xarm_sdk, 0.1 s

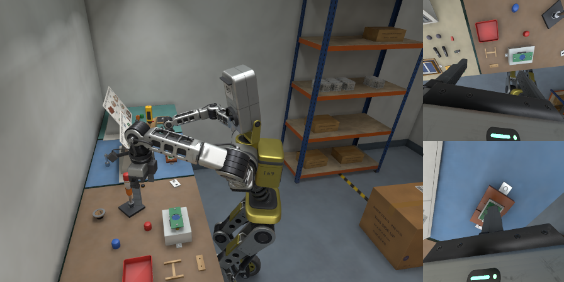R 514 -383 40, 1 0 -100, -42 -91 0, 0. L 361 417 397, 0 0 -100, 0 -100 0, 110. Base. Camera 55 1101 991, 11 -86 -49, -99 -14 2
right.set_servo_cartesian([514.4, -382.6, 40.2, -179.8, -0.7, -24.9])
right.set_gripper_position(0)
left.set_servo_cartesian([360.9, 417.0, 397.1, 179.9, -0.2, 0.1])
left.set_gripper_position(850)
base.move(0.0, 0.0, 0.0)

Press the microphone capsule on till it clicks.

right.set_servo_cartesian([513.6, -382.3, 20.2, -180.0, -0.2, -24.8])
right.set_gripper_position(3)
left.set_servo_cartesian([363.6, 415.5, 396.9, 180.0, 0.0, 0.1])
base.move(0.1, 0.0, 0.0)
